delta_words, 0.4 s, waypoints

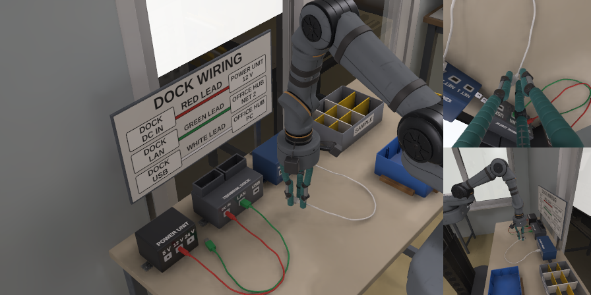R 125 987 1039, 1 100 0, 64 0 -77, 21. Base. Camera 1039, -4 61 79, 100 7 0

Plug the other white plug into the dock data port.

R left 66 down 1 away 16 cw 8 close 9 B500499500
